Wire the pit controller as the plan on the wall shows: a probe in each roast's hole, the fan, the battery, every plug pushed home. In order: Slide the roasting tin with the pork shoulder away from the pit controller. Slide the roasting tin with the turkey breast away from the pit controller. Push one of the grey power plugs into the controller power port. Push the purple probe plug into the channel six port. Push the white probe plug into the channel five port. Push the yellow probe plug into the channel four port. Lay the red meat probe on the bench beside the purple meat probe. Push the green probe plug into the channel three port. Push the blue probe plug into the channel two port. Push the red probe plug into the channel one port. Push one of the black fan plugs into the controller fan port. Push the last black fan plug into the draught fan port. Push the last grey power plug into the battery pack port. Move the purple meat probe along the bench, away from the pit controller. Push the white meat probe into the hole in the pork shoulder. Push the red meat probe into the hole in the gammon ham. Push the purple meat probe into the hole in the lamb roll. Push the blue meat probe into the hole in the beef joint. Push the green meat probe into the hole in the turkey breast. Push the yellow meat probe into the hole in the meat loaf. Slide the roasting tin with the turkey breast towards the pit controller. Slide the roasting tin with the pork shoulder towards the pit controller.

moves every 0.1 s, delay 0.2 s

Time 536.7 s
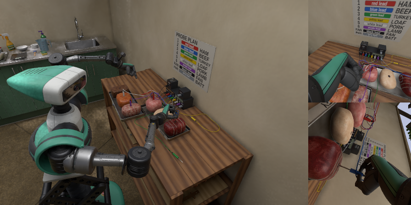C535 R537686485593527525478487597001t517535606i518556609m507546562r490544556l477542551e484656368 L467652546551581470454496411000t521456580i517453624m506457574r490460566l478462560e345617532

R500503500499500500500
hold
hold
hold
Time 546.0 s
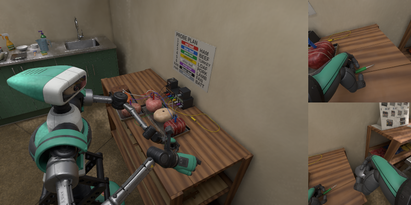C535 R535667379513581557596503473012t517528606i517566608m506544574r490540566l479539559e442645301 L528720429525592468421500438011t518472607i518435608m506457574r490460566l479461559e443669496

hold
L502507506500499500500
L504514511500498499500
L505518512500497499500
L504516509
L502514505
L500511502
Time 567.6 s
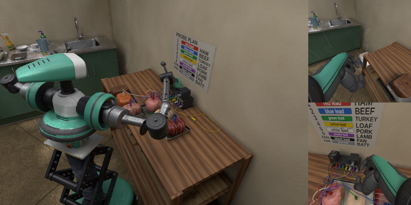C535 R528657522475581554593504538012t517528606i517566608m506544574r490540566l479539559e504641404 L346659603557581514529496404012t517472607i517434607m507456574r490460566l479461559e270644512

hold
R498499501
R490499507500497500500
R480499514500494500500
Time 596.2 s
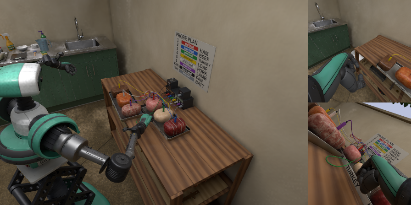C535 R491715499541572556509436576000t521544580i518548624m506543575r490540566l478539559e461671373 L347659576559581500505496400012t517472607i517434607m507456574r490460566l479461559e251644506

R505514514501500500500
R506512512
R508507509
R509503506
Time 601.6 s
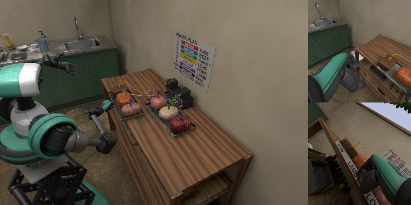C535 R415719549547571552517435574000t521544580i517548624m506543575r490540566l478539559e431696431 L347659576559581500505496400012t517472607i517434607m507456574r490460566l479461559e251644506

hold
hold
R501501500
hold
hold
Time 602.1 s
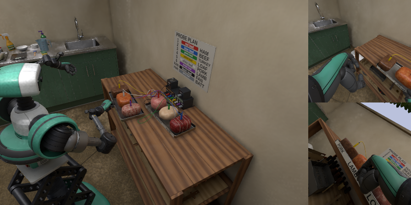C535 R415719549547571552517435574000t521544580i517548624m506543575r490540566l478539559e432696431 L347659576559581500505496400012t517472607i517434607m507456574r490460566l479461559e251644506

hold
R505503500
R510507501500499500500
R512506503
R510502504
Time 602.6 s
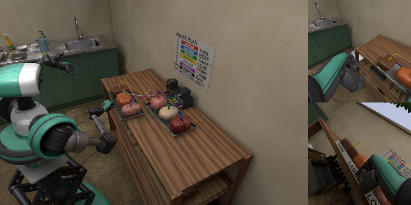C535 R417721549547571552517435574000t521544580i517548624m506543575r490540566l478539559e432696430 L347659576559581500505496400012t517472607i517434607m507456574r490460566l479461559e251644506

R511500504
R514501505i499505502
R516501505i499507503
R518501505
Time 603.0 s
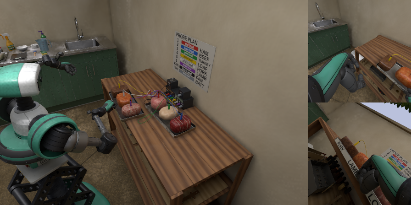C535 R419721550546571553516435574000t521544580i518541622m506543575r490540566l478539559e433695430 L347659576559581500505496400012t517472607i517434607m507456574r490460566l479461559e251644506

R519502506
R519502506
R518502506i498511504
R516501506i497512504
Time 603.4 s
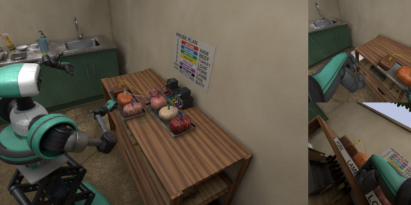C535 R423721552546572552517435574000t521543581i519539621m506543575r490540566l478539559e434694430 L347659576559581500505496400012t517472607i517434607m507456574r490460566l479461559e251644506

Ri497514505
R510501503i497515505
Ri497515505
R506501502i497516505
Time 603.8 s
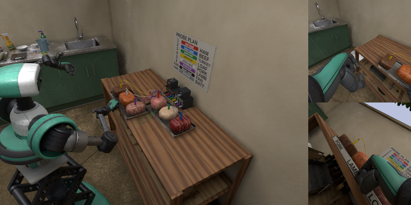C535 R426721553546572552517435574000t521543581i518541622m506543575r490540566l478539559e434694430 L347659576559581500505496400012t517472607i517434607m507456574r490460566l479461559e251644506

R505501501i496517505
R499498498i496519506
R492493494500501500500i496519506e502500499
R485481486i496518505e506499495
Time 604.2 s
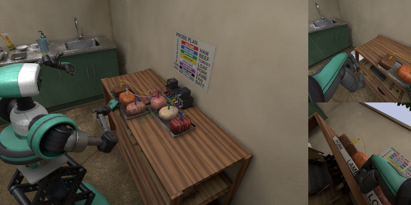C535 R426721552546572552517435574000t521544580i518544623m506543575r490540566l478539559e434694430 L347659576559581500505496400012t517472607i517434607m507456574r490460566l479461559e251644506

R481469477i497515503e509499492
R479459471i499502500e511498489
R481454468i501495499e512497490
R483451467i501494499e511495493
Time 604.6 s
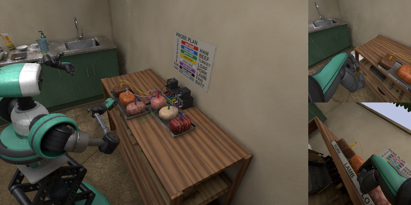C535 R419711544546572552518435574000t521544580i515561628m506543575r490540566l478539559e438694427 L347659576559581500505496400012t517472607i517434607m507456574r490460566l479461559e251644506

R483451467i501491498e509495496
R483451468i501493498e507494500
R484453469e504493503
R487459473e502493505
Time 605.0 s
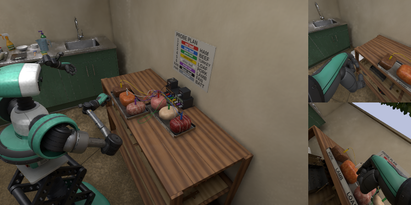C535 R412691531546572552517435574000t521544580i517550625m506543575r490540566l478539559e442692425 L347659576559581500505496400012t517472607i517434607m507456574r490460566l479461559e251644506

R490469480e500494506
R494483489
R498493496
hold
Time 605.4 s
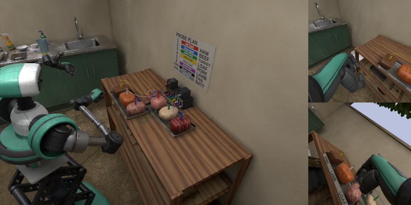C535 R408679523546572552517435574000t521544580i517548625m506543575r490540566l478539559e442690426 L347659576559581500505496400012t517472607i517434607m507456574r490460566l479461559e251644506

hold
hold
hold
R499499500
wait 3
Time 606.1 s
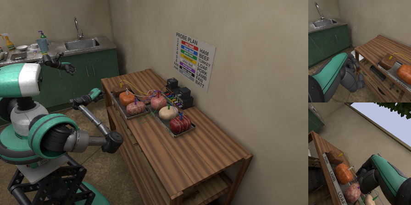C535 R408678523546572552517435574000t521544580i517548625m506543575r490540566l478539559e442690427 L347659576559581500505496400012t517472607i517434607m507456574r490460566l479461559e251644506

Rt500501502i500503501
Rt499499518i499517504m500501511r500499505l500499501
Rt496481538i500538504m499510532r499502526l500497514
Rt495458540i502547499m498538546r497529551l498510539
Rt495448524i504535497m498559537r497557549l494543547
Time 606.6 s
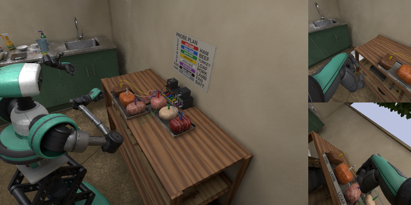C535 R408678523546572552517435574000t520542600i516566629m506544588r490538575l478537563e442690427 L347659576559581500505496400012t517472607i517434607m507456574r490460566l479461559e251644506

Ri504523495m499544518r499558527l493565527
Rm500525502r500540504l495553504
Rt500493498m500511499r500519498l500523495
Rm500508500l501508496
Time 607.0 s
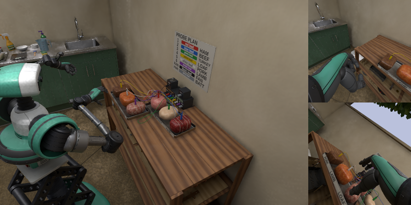C535 R408678523546572552517435574093t515491624i520600626m504599626r488599623l471595607e442690427 L347659576559581500505496400012t517472607i517434607m507456574r490460566l479461559e251644506

Rl501504498
Rl500504498
hold
hold
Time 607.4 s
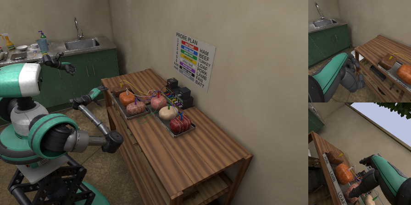C535 R408678523546572552517435574096t515488623i521601626m504607625r487607622l472603603e442690427 L347659576559581500505496400012t517472607i517434607m507456574r490460566l479461559e251644506

hold
hold
hold
hold
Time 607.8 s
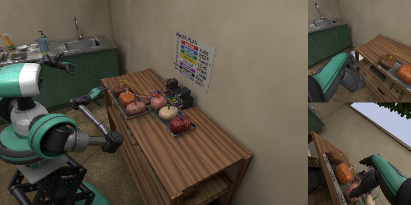C535 R408678523546572552517435574096t515488623i521601626m504607626r487607622l472604602e442690427 L347659576559581500505496400012t517472607i517434607m507456574r490460566l479461559e251644506

hold
hold
hold
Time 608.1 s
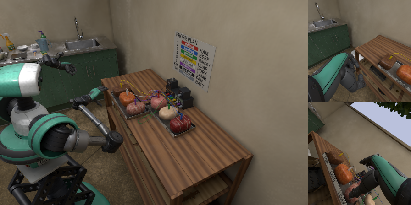C535 R408678523546572552517435574096t515488623i521601626m504607625r487607622l472604602e442690427 L347659576559581500505496400012t517472607i517434607m507456574r490460566l479461559e251644506

hold
hold
hold
hold
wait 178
done
